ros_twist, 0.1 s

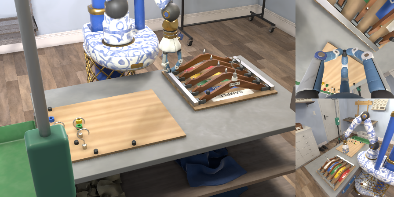R 394 131 130, -1 -1 -100, 99 13 -1, 11, tips 0 -14 146, 12 6 146, -12 6 146. Base. Camera 1868 -476 921, -82 28 -51, 33 94 -2

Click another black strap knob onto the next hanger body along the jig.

twist: {linear: {x: -0.046, y: 0.234, z: 0.033}, angular: {x: 0.01, y: 0.01, z: 0.23}}
gripper: {position: 0.000}
thumb: {thumb_x: 0.000, thumb_y: 0.000, thumb_z: 0.000}
index: {index_x: 0.000, index_y: 0.000, index_z: 0.000}
middle: {middle_x: 0.000, middle_y: 0.000, middle_z: 0.000}
cmd_vel: {linear: {x: 0.000, y: 0.000}, angular: {z: 0.00}}
